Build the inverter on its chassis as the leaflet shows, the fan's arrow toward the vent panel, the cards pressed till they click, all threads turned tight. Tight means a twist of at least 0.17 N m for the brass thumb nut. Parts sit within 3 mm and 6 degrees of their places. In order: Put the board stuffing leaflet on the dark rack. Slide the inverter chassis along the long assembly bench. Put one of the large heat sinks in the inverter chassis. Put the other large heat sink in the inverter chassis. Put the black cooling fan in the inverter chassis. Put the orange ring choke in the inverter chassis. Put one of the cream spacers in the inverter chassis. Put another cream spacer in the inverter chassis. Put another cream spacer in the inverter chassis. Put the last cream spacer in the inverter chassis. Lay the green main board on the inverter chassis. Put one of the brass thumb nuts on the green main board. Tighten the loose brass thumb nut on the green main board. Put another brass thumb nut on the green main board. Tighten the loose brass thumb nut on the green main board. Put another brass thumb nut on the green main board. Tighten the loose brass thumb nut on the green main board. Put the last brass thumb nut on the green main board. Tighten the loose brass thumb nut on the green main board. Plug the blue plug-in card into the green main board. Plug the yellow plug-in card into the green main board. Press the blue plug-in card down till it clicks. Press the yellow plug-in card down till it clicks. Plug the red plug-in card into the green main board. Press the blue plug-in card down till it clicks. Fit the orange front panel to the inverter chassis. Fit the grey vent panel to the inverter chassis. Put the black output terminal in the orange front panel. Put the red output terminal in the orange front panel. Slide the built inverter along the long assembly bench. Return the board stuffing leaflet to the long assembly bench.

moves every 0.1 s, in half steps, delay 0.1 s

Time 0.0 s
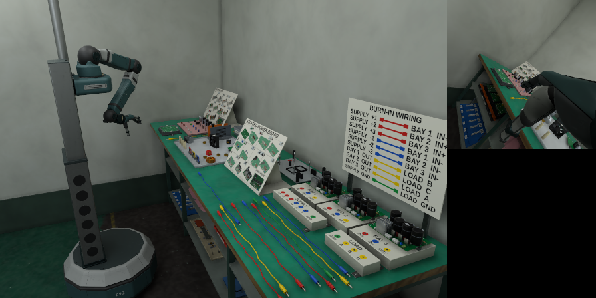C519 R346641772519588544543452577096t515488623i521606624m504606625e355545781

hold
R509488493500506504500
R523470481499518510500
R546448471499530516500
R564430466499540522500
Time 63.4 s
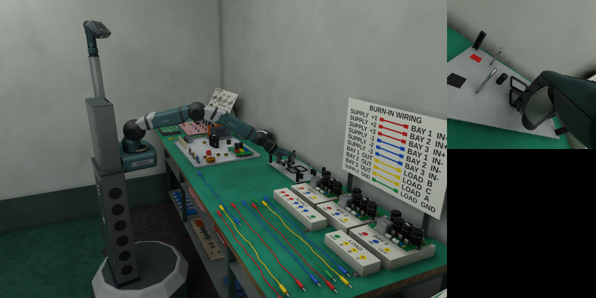C519 R579675670522598500598478500000t521544580i517554626m506543575e460589666

R441506482500502502500i500491497
R433510480500502504500i501487496
R441504482500502502500
R441500484500504502500i500501500
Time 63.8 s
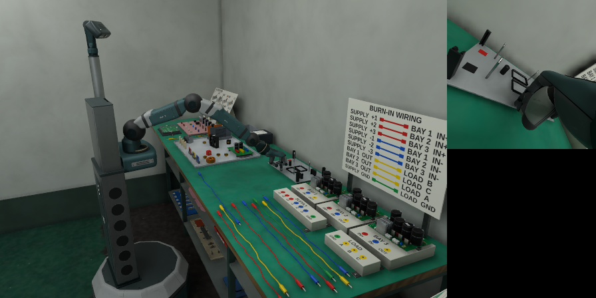C519 R568675667522598500597478499000t521544580i517546624m507543575e456580665

R443500484
R445500484i500502501
R443500484500502502500
R443500484500504502500
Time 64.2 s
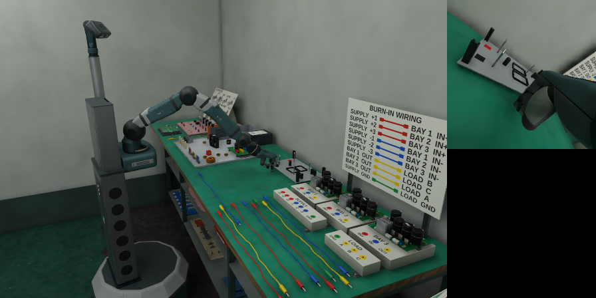C519 R555676663522598499598478497000t521544580i518546624m507543575e450569663

R443500484i499502501
R445500484500504500500
R443500484
R443500484500504502500
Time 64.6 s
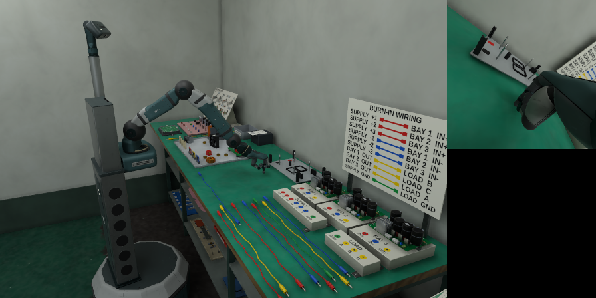C519 R543675660522598499597478494000t521544580i517547624m507543575e445562662

R443500484
R445500484500504500500
R445500484500504500500
R443502484500504502500
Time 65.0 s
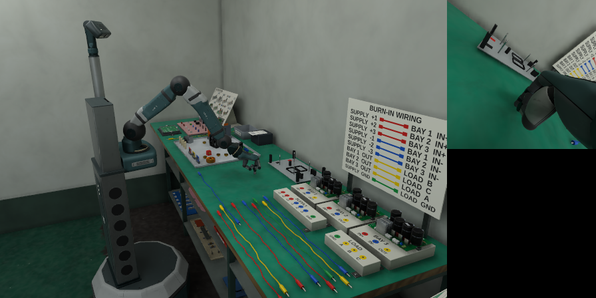C519 R531675657522598498597478492000t521544580i517547624m507543575e441557661

R443500484500504502500
R443500484500504500500
R443500484500504500500
R445500484500504500500
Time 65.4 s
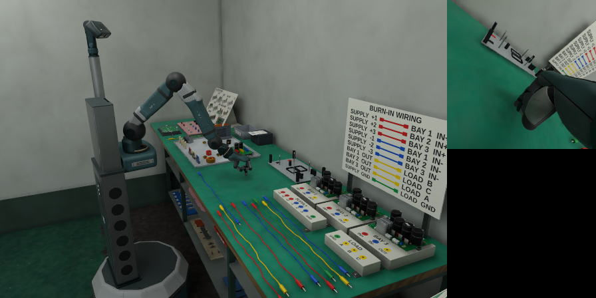C519 R518675654522598498597478489000t521544580i517547624m507543575e436553659

R447500484500504502500
R455500487500504502500
R467500490
R484500495500502500500
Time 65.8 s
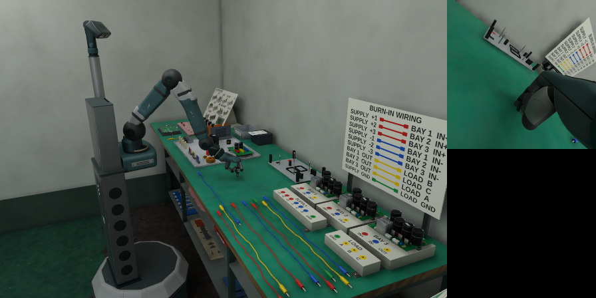C519 R509675651521598497597479486000t521544580i517547624m507543575e433550658

R494502498
hold
hold
hold
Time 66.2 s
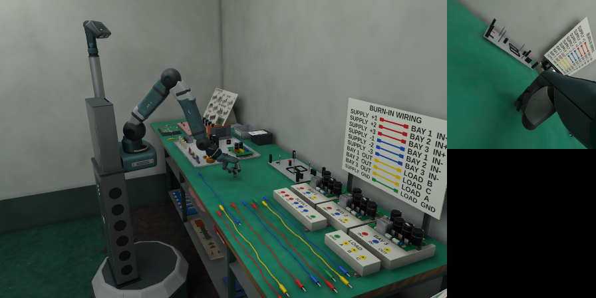C519 R507676651521598497597479485000t521544580i517547624m507543575e432550658

Ri504511503m499496506
Rm499502511
Ri504511503m499503512
Ri502512502m500503511
Ri501512502m500501509
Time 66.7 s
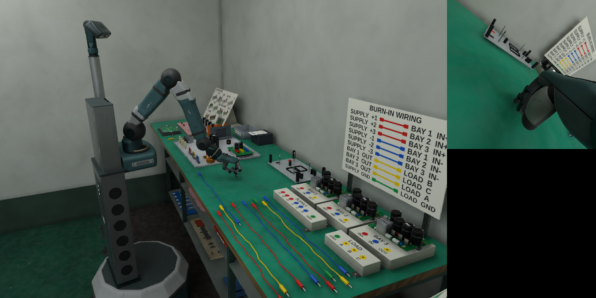C519 R507676651521598497597479485000t521544580i521555627m506545588e432550658

Ri501512502m500500508
Rm500500508
Rm500500508
Rm500501508
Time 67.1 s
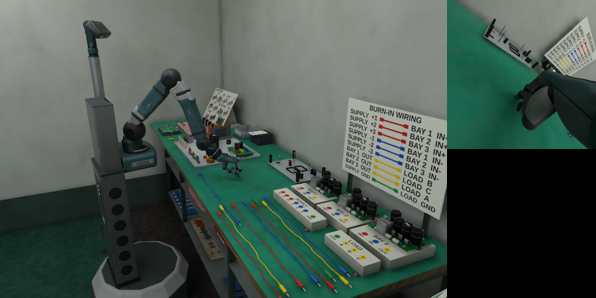C519 R507676651521598497597479485000t521544580i522563628m506544597e432550658

Rm499501508
Rm499502508
Rm499502507
R504496502m500503507
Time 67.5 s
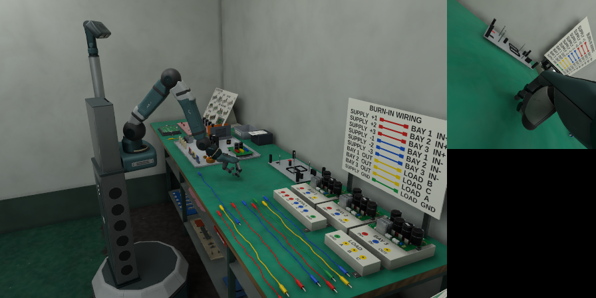C519 R507676651521598497597479485000t521544580i522563629m505546609e432550658

R519484509500498500500m500503507
R541470519500494498500m500504507
R564454528500492498500m500504507
R584442538500490496500m500504507
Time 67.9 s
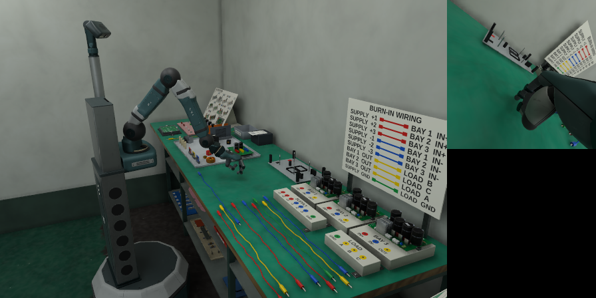C519 R513671653522598497597478488000t521544580i522563629m505550617e432549659

R595442544500490496500m500505506
R599452547500490496500m500505505
R603464549498490494500
R607476551498490494500
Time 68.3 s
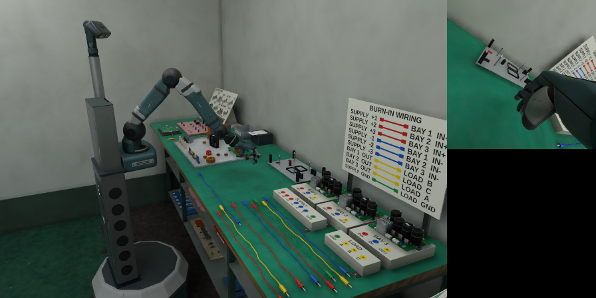C519 R533660662524597499597476495001t521544580i522563629m505556624e433550663

R609488551500490494500
R609496551500492494500
R609502551500492494500
R611504553500492494500
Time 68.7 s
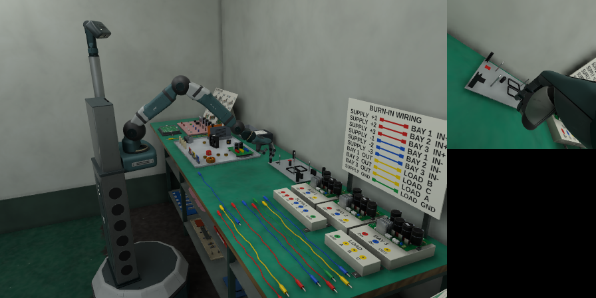C519 R556658673527596500596473502001t521544580i522564629m505557625e443559666

R609508551500494494500
R605512549500494494500
R589524542500494494500
R572534533500496494500
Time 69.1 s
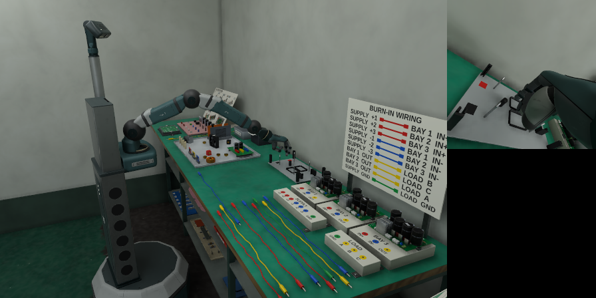C519 R581660684530595502595470507001t521544580i522564629m505557625e457583671

R549532521
R529524512
R514514507500500496500
hold
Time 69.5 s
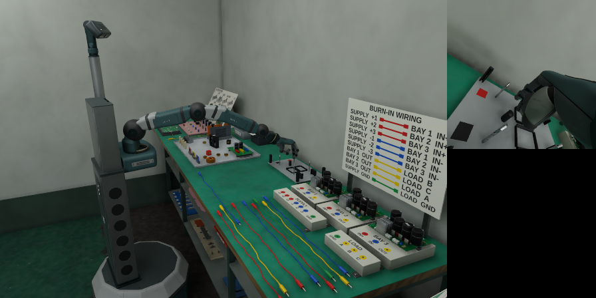C519 R588665687532595503594468508001t521544580i522564629m505557625e461596673

hold
R498500500500500500500
hold
hold
hold
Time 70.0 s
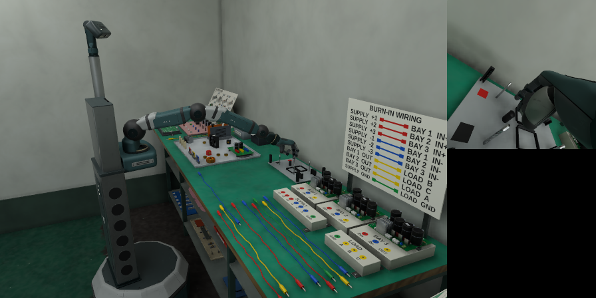C519 R588665687532595503594468508001t521544580i522564629m505557625e461595673

Rm500515500
hold
hold
hold
hold
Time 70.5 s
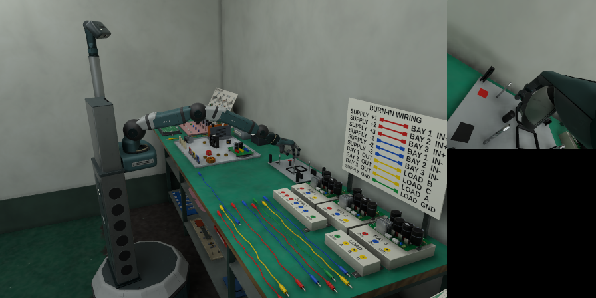C519 R588665687532595503594468508008t521544580i522564629m505571625e461595673

hold
hold
Ri500502500
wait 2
R501476486500502500500i500504500
R498456470500504500500
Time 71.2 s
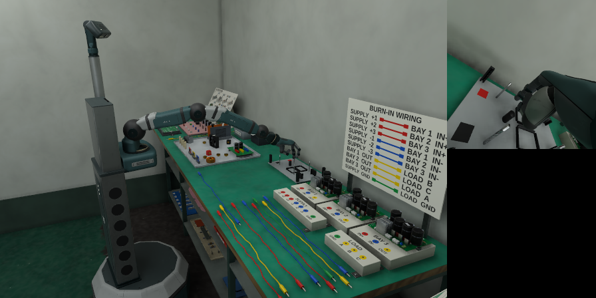C519 R588665687532595503594468508008t521544580i521562628m505572625e461595673

R496450442500508502500
R493460417500512504500
R492476401500514504500
R491492393500514504500
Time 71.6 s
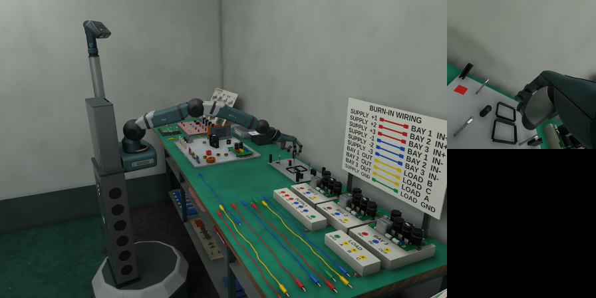C519 R587656671531595500595469500008t521544580i521562628m505572625e459587666

R491498389500514504500
R493500389500516506500
R491502389500516504500
R491512395500514504500
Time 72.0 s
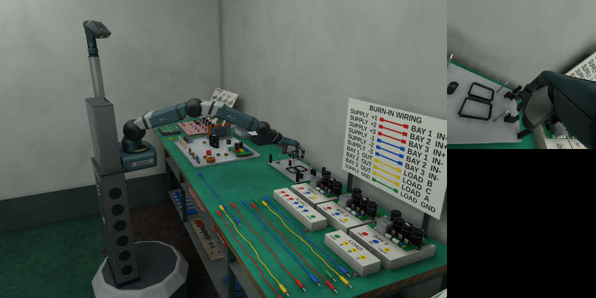C519 R585655651528596498596472491008t521544580i521562628m505572625e459587660

R493536419500510504500
R498560446500508502500
R498568472
R499560488
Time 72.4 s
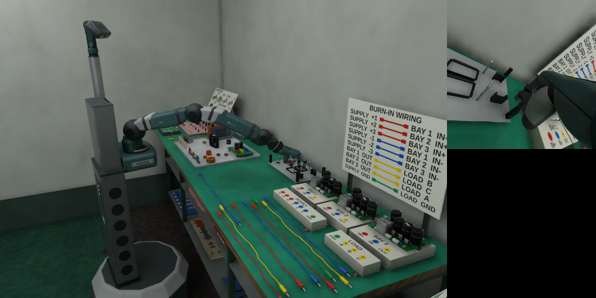C519 R584666636526597496595474484008t521544580i521562628m505572625e460594652

R496546496
R494534498
R488520497
R482508499i501512501
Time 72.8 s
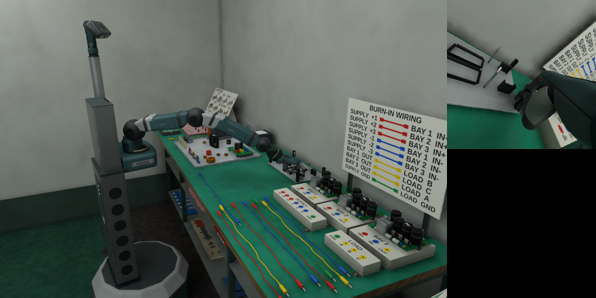C519 R583673635526596495595474484008t521544580i521563628m505572625e461597652

R478500499i501511501m499500500
R476500498m499497500
R474500498m499490498
R476498498502502500500i499500500m501488497
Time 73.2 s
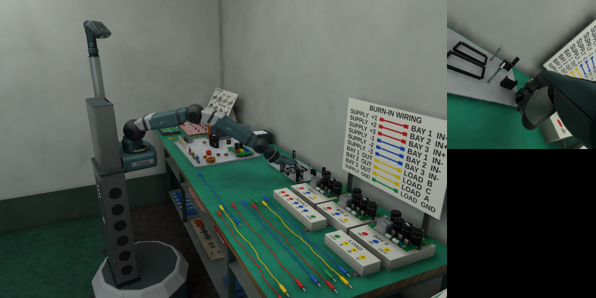C519 R579674635526596495595473484017t521544580i523573630m502580627e459592652

R484498499i499498500
Rm502488497
R494498500500500502500
Rm502490498
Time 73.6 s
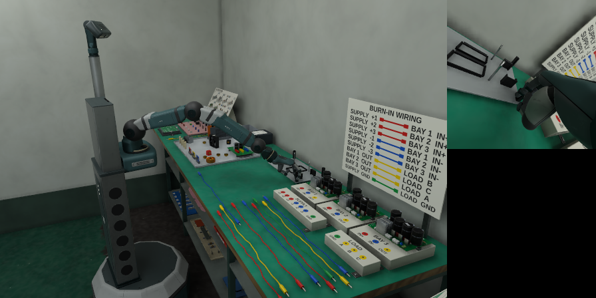C519 R577674635526596496595474483015t521544580i524571629m502578627e458589652

Rm502491498
R498500500m502492498
Rm502493498
hold
Ri501510500m499505500
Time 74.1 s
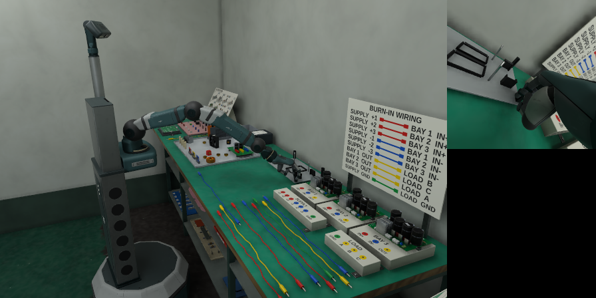C519 R576674635526597496595474483014t521544580i524569629m502577626e458589652

Ri500517500m499522500
Ri496512499m503523500
Ri493512499m505523498
Ri492512498m502507498
Ri493512498m499497499
